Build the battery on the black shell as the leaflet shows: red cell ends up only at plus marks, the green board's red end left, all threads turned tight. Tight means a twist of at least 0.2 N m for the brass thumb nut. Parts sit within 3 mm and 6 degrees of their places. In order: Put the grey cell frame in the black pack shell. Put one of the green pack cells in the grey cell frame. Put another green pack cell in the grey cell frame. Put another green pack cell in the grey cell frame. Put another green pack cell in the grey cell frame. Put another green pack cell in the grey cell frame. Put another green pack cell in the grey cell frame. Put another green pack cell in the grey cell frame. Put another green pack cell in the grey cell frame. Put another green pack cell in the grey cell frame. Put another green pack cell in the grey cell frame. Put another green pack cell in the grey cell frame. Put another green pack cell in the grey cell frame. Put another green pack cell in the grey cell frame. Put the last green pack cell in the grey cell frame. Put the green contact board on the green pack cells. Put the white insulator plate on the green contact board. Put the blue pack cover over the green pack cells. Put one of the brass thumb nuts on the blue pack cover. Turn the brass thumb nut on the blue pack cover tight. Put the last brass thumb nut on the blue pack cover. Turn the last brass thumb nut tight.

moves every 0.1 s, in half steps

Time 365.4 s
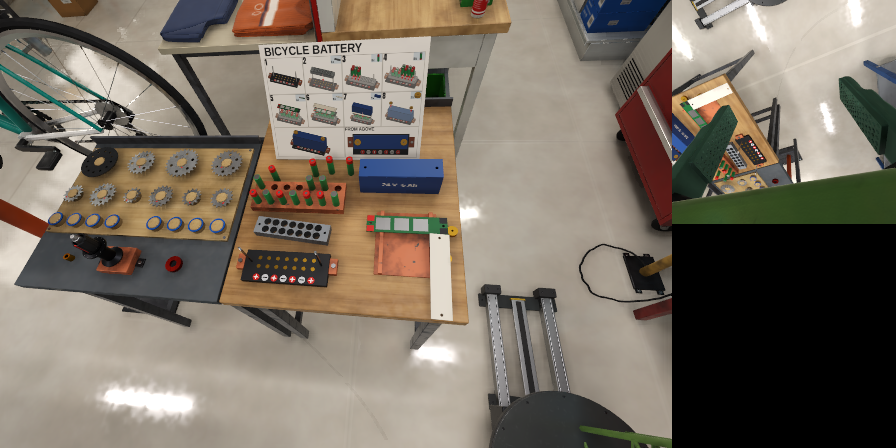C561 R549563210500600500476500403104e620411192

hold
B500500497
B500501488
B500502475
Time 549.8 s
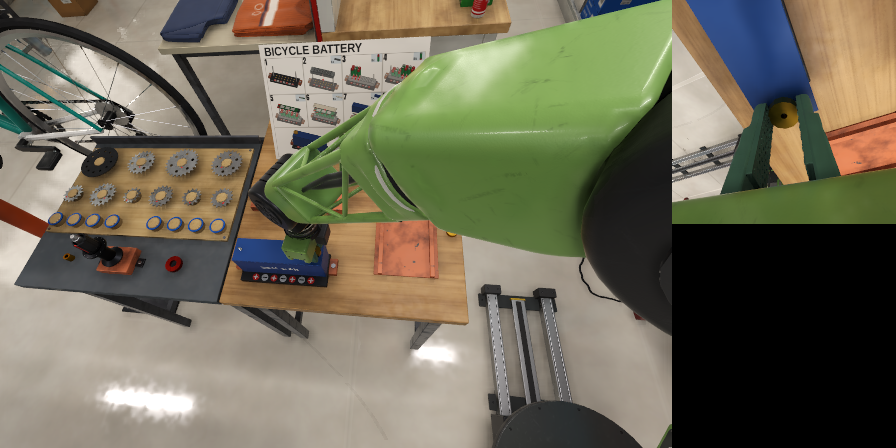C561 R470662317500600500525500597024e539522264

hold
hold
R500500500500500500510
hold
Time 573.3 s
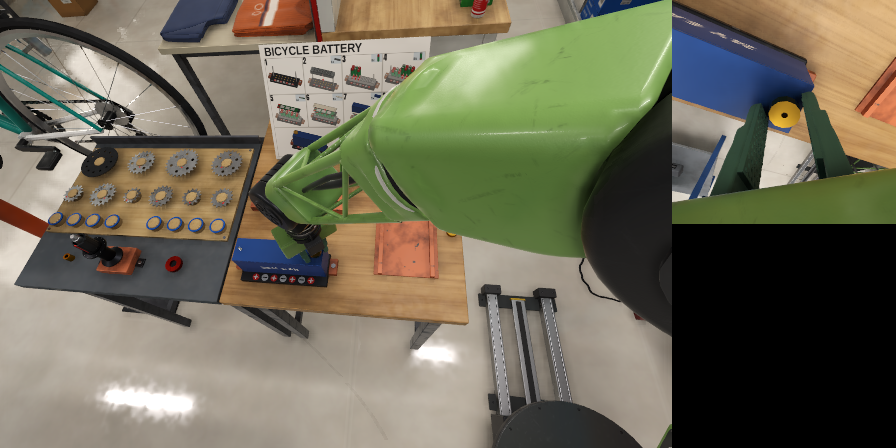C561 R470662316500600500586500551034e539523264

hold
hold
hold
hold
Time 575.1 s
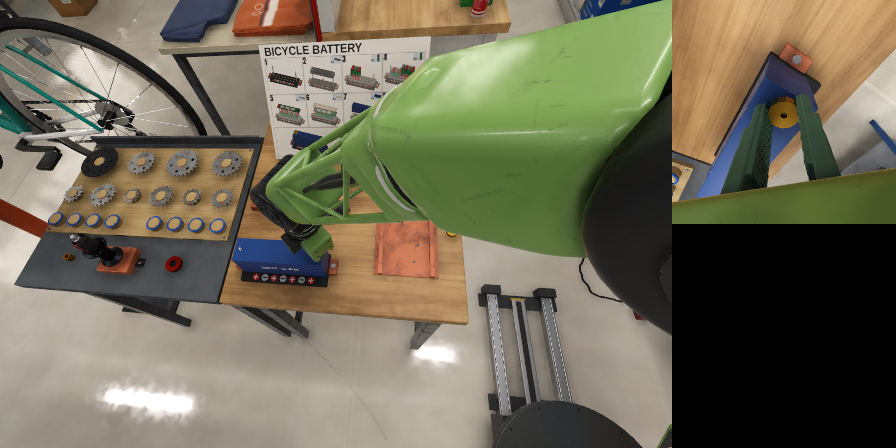C561 R470663317500600500559500419024e539522264

R500500500500580500500
R500500500500580500500
R500500500500580500500
R500500500500580500500
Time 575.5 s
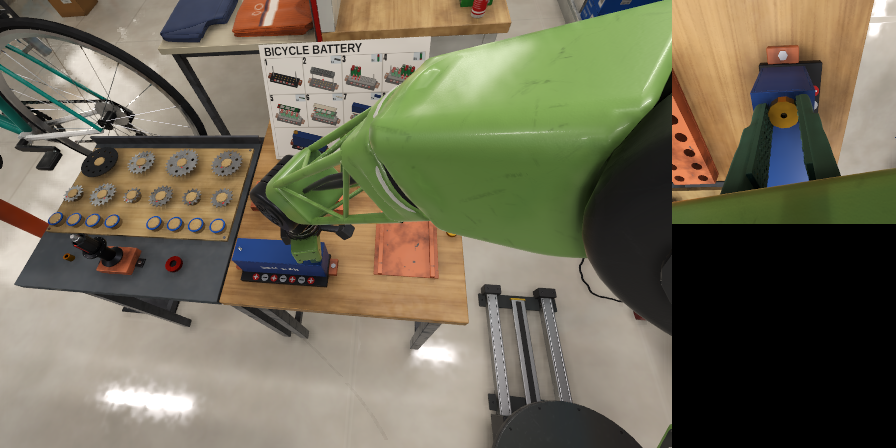C561 R470663317500600500503500400024e539522264

R500500500500580500500
R500500500500580500500
R501500498500580500500
R501500498500580500500
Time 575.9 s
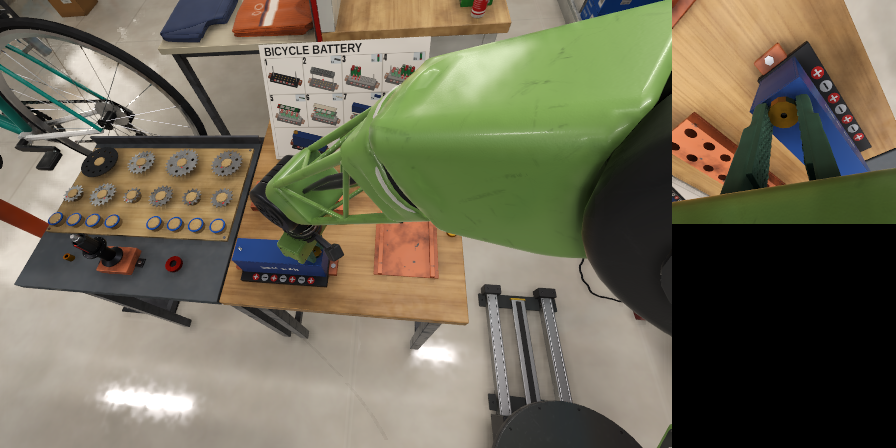C561 R470663317500600500446500416024e539522264

R501500498500580500500
R500500500500580500500
R501500498500580500500
R501500498500580500500
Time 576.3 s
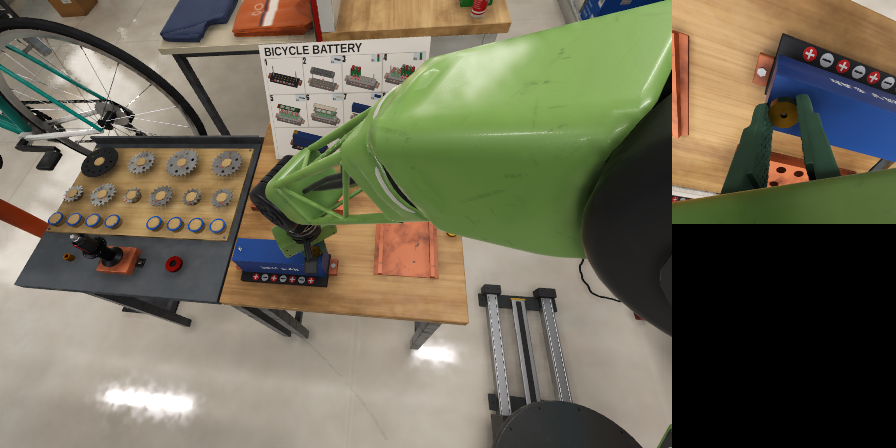C561 R470663317500600500411500454024e539522264

R501500498500578500500
R500500500500574500500
R498500499500572500500
R498500499500572500500
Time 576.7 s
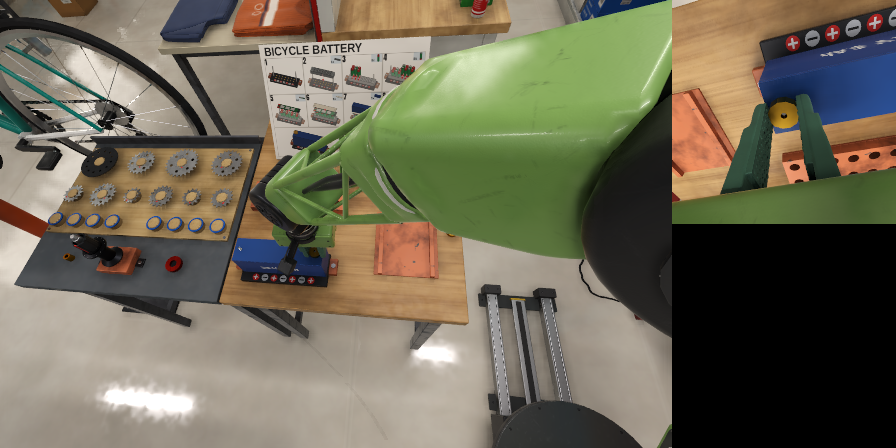C561 R470663317500600500401500515024e539523264

R500500500500572500500
R500500500500574500500
R500500500500572500500
R500500500500570500500
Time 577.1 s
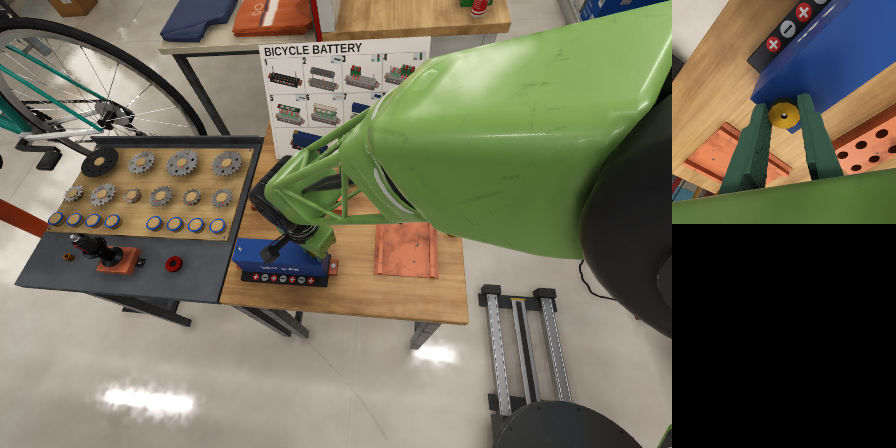C561 R470663316500600500422500563026e539523264

R500500500500548500500
R500500500500520500500
hold
hold
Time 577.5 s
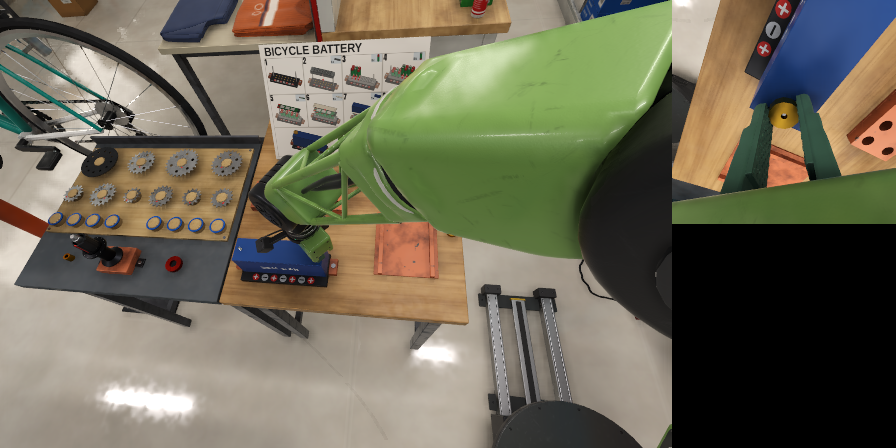C561 R470663317500600500438500578025e539523264

R500500500500528500500
R500500500500558500500
R500500500500570500500
R500500500500572500500
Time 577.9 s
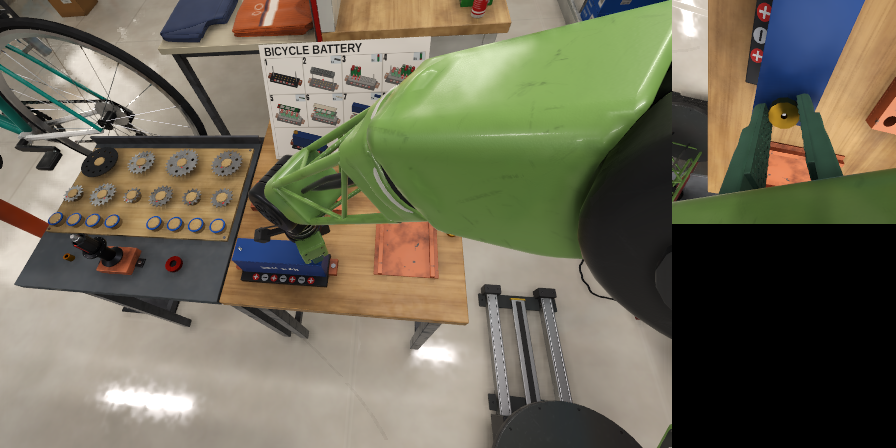C561 R470663317500600500460500592026e539523264

R501500498500566500500
R501500498500556500500
R501500498500534500500
hold
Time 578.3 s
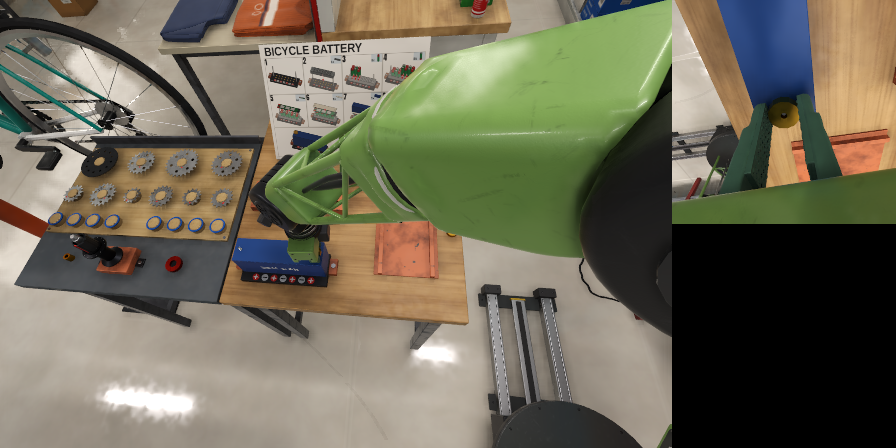C561 R470663317500600500504500600025e539523264

hold
R500500500500498500511
hold
hold
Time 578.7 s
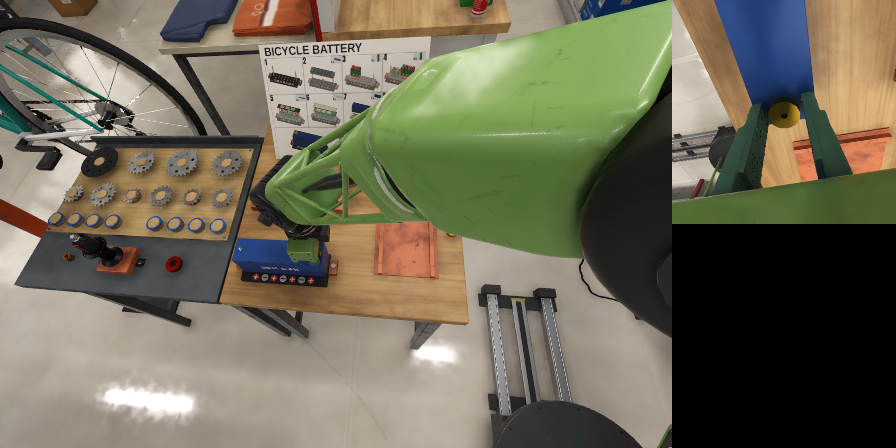C561 R470663317500600500506500600036e539523264

hold
R498498499
R498488499
R503474499
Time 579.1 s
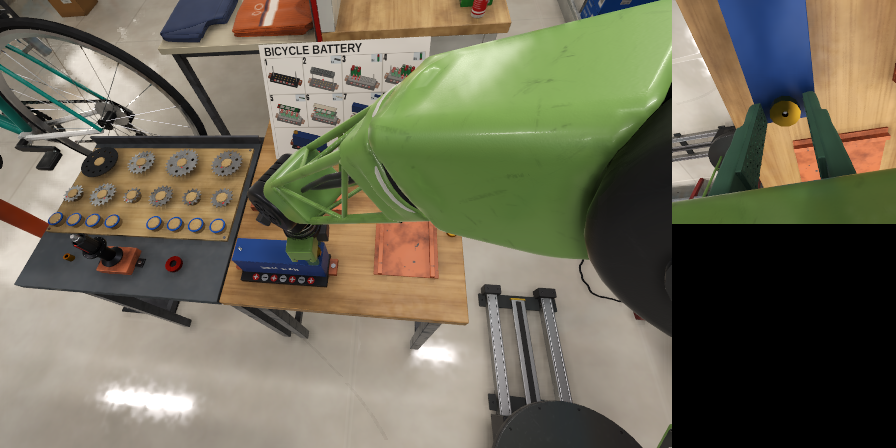C561 R470661316500600500505500600036e539522264

R515456503500490500503
R529448507500476500500
R552474513500456500500
R573508517498440499500
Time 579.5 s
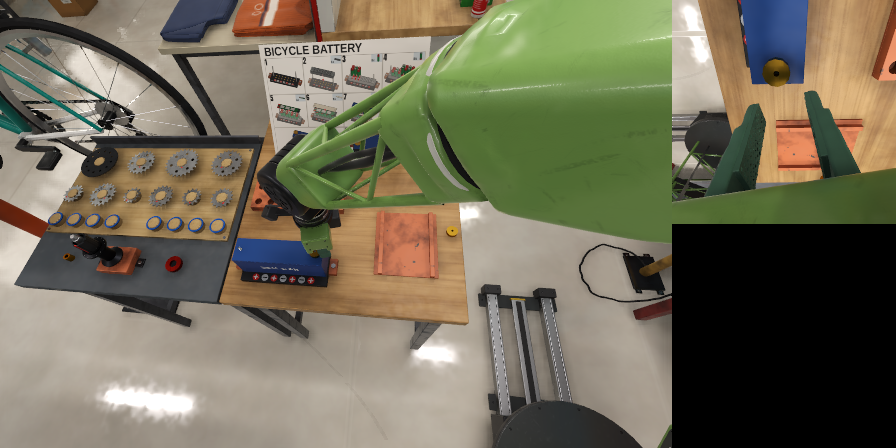C561 R478654318500600500481500598039e546516262

R582526521498432499500
R580526520500430500500
R582524518500430500500
R583524519500430500500
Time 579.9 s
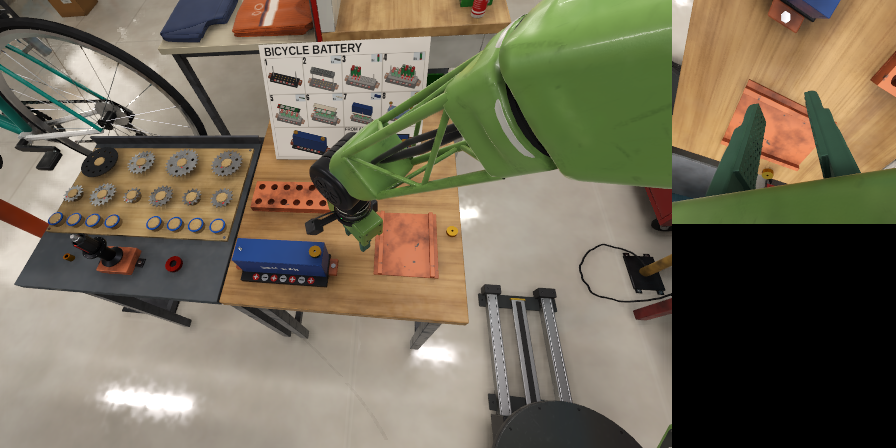C561 R496660322500600500435500576039e553514266

R583526519500430500500
R583526519500430500500
R582526518501430498500
R582526518501430498500
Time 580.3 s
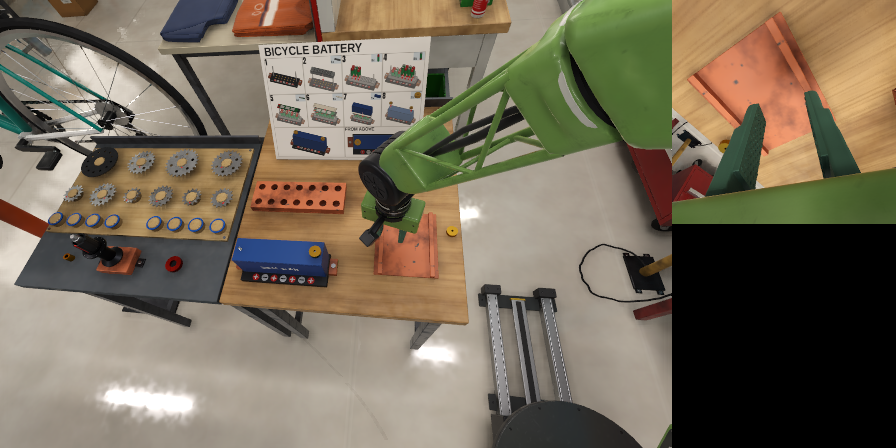C561 R512665326500600500408500539039e561512271

R582526518498430499500
R582526521498430499500
R583526519500430500500
R582526518500430500500
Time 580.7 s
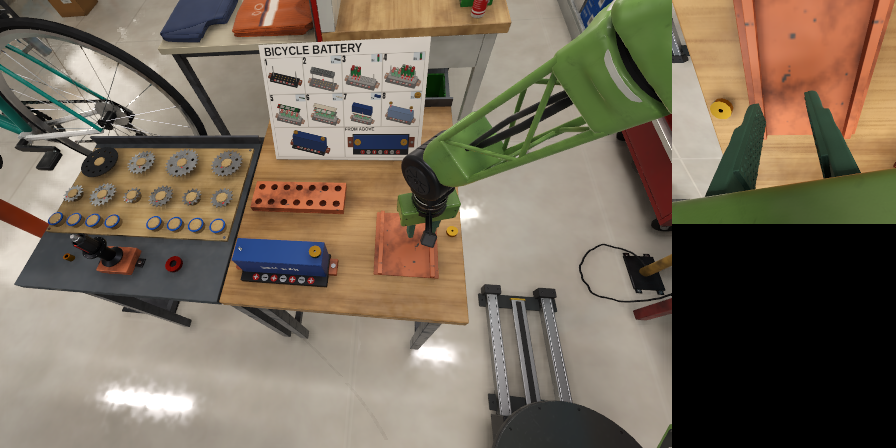C561 R532671331500600500402500481039e569512278

R580524520500432500500
R574524518501436498500
R562520515501446498500
R548516510500456500500
